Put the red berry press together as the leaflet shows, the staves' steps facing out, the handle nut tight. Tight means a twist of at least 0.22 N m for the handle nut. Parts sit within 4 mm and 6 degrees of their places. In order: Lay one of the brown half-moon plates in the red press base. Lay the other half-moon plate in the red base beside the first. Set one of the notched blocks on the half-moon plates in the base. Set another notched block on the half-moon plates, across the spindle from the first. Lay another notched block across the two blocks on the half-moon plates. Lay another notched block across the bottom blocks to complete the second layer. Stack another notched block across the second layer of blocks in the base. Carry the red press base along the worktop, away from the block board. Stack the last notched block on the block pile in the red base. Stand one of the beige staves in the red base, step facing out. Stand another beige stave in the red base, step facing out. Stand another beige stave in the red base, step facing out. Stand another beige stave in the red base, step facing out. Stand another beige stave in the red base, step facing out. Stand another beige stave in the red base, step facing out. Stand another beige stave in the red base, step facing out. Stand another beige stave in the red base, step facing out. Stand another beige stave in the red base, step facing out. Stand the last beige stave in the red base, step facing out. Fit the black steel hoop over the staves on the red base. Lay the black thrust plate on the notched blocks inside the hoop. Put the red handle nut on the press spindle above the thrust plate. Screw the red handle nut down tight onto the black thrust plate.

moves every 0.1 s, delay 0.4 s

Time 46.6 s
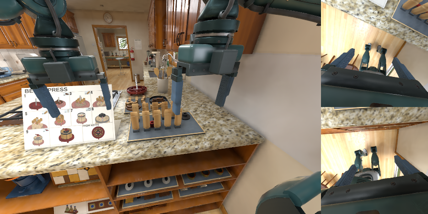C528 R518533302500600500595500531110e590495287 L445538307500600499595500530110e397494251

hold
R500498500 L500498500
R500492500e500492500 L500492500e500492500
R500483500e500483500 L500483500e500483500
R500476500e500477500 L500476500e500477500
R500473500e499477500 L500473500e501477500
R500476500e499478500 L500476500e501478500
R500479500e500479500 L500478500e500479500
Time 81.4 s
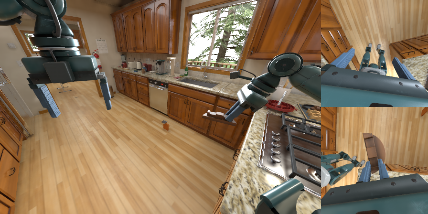C528 R563563335467593517545500589022e621546272 L445538307500600499595500530110e397495251

B507504489
B512506481
B516508474
B521510466
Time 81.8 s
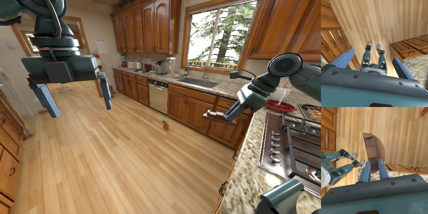C528 R563563335467593517545500589022e621546272 L445538307500600499595500530110e397495251

B525512459
B529513453
B532515447
B536516441
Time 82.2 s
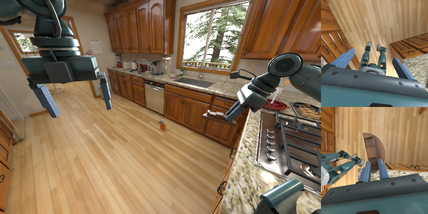C528 R563563335467593517545500589022e621546272 L445538307500600500595500530110e397495251

B539518436
B543519431
B545520428
B547520423
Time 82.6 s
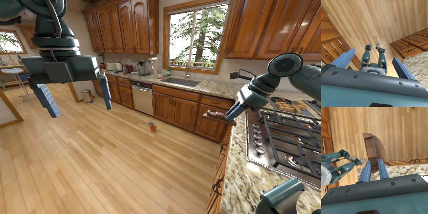C528 R563563335467593517545500589022e621546272 L445538307500600499595500530110e397495251

B548521421
B551522417
B553523415
B554522414
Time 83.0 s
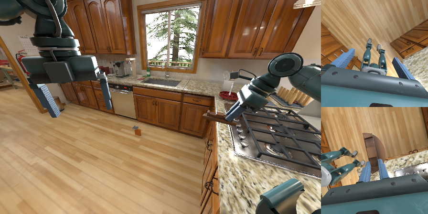C528 R563563335467593517545500589022e621546272 L445538307500600499595500530110e397495251

B553522415
B553522414
B552522416
B551522417
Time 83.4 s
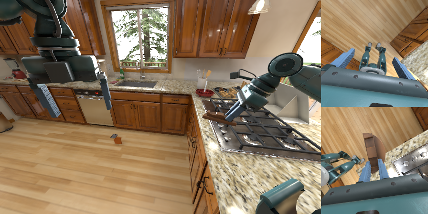C528 R563562335467593517545500589022e621546272 L445538307500600499595500530110e397495251

B550522419
B548521422
B547520424
B544519427
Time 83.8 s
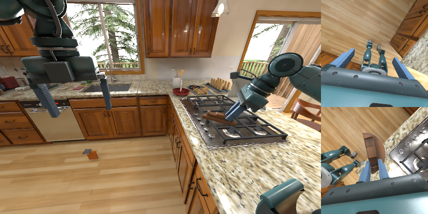C528 R563563335467593517545500589022e621546272 L445538307500600499595500530110e397495251

B541519433
B538518438
B535516444
B531514449
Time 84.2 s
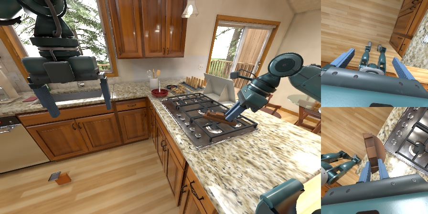C528 R563563335467593517545500589022e622546272 L445538307500600499595500530110e397495251

B527512455
B523511461
B519509468
B515507476
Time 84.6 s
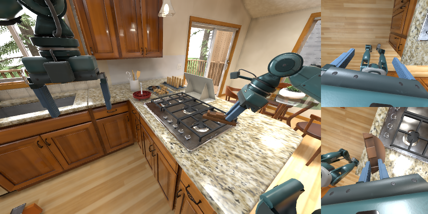C528 R563563335467593517545500589022e622546272 L445538307500600499595500530110e397495251

B510505484
B505503491
B502502497
B504502500
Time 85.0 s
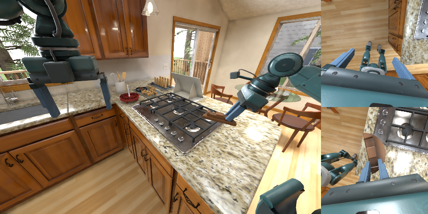C528 R563563335467593517545500589022e621546271 L445538307500600499595500530110e397494251

B509503501
B515505501
B520507501
B525508501
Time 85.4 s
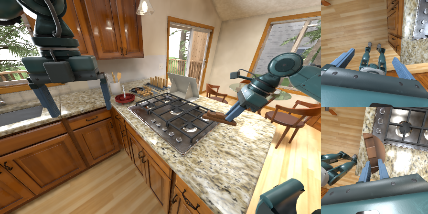C528 R563563335467593517545500589022e621546272 L445538307500600499595500530110e397495251

B530510501
B534512501
B539513502
B543514502
